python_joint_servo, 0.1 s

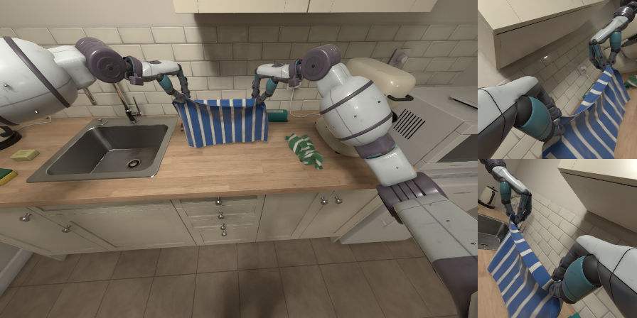R joints 74 37 -29 104 63 -65 0, 817 -133 1171, 31 28 -91, 69 59 42, 0, tips 22 44 154, 30 63 155, 5 61 154. L joints 117 57 -90 103 82 -32 13, 818 151 1189, 33 -27 -90, -70 58 -43, 0, tips 21 -47 154, 29 -65 155, 6 -65 155. Torso joints 483. Base. Head -5 45. Camera 196 -7 1449, 70 -6 -71, -9 -100 0
right.servo_j([1.291, 0.652, -0.502, 1.808, 1.105, -1.143, 0.003])
right.gripper.move(0.000)
right.move_thumb(0.022, 0.044, 0.154)
right.move_index(0.030, 0.063, 0.155)
right.move_middle(0.005, 0.061, 0.154)
left.servo_j([2.045, 0.989, -1.567, 1.804, 1.429, -0.557, 0.230])
left.gripper.move(0.000)
left.move_thumb(0.021, -0.047, 0.154)
left.move_index(0.029, -0.065, 0.155)
left.move_middle(0.006, -0.065, 0.155)
torso.move(0.483)
base.move(0.000, 0.000, 0.000)
head.move(-0.086, 0.786)

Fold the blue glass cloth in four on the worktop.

right.servo_j([1.277, 0.659, -0.520, 1.820, 1.093, -1.163, 0.011])
right.move_thumb(0.023, 0.059, 0.149)
right.move_index(0.029, 0.053, 0.151)
right.move_middle(0.006, 0.057, 0.152)
left.servo_j([2.032, 0.990, -1.576, 1.819, 1.403, -0.578, 0.246])
left.move_thumb(0.022, -0.063, 0.149)
left.move_index(0.029, -0.053, 0.151)
left.move_middle(0.006, -0.060, 0.153)
